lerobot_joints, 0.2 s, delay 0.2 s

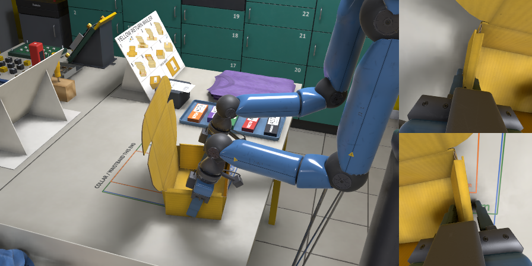R joints -18 -2 91 -4 -72 14, 477 -106 25, 31 2 -95, 8 -100 0, 46. L joints -16 -3 94 -7 -74 21, 466 131 26, 30 3 -95, 7 -100 -1, 16. Torso joints 815. Base. Camera 282 1117 877, 15 -85 -51, -98 -19 2
{"right_j1.pos": -17.5, "right_j2.pos": -1.5, "right_j3.pos": 91.2, "right_j4.pos": -4.3, "right_j5.pos": -72.1, "right_j6.pos": 13.8, "right_grip.pos": 49, "left_j1.pos": -15.9, "left_j2.pos": -3.3, "left_j3.pos": 93.5, "left_j4.pos": -6.6, "left_j5.pos": -74.2, "left_j6.pos": 20.8, "left_grip.pos": 17, "t1.pos": 815.2, "forward.pos": 0.0, "left.pos": 0.0, "turn_left.pos": 0.0}

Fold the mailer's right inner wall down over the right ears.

{"right_j1.pos": -17.1, "right_j2.pos": -1.7, "right_j3.pos": 91.4, "right_j4.pos": -4.0, "right_j5.pos": -71.9, "right_j6.pos": 13.2, "right_grip.pos": 10, "left_j1.pos": -15.5, "left_j2.pos": -3.4, "left_j3.pos": 93.2, "left_j4.pos": -6.4, "left_j5.pos": -73.8, "left_j6.pos": 20.6, "left_grip.pos": 12, "t1.pos": 814.8, "forward.pos": 0.0, "left.pos": 0.0, "turn_left.pos": 0.0}
